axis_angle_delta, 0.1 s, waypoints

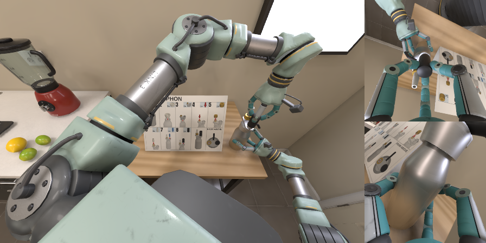R 595 -10 895, 21 98 3, 98 -21 -2, 62, tips 0 -63 146, 16 21 143, -18 22 143. L 549 -21 1076, 0 0 -100, -99 11 0, 26, tips 0 20 146, 19 -11 145, -19 -11 145. Base. Head 33 47. Camera 92 42 1426, 57 37 -73, 54 -84 0

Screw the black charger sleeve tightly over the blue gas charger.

right position: 0.0 0.0 -0.4; rotation: -0.99 -0.04 -0.17 0.3; gripper: 4.8; thumb: 0.1 2.7 -0.1; index: -0.3 -1.3 -0.3; middle: -0.5 -1.9 -0.1
left position: 0.0 -0.1 -0.4; rotation: 0.54 0.74 0.39 0.1; gripper: 1.3; thumb: 0.0 -0.8 -0.3; index: -1.2 0.7 -0.6; middle: 1.3 0.6 -0.6
base: 0.0 0.0 0.0
head: -0.9 0.3
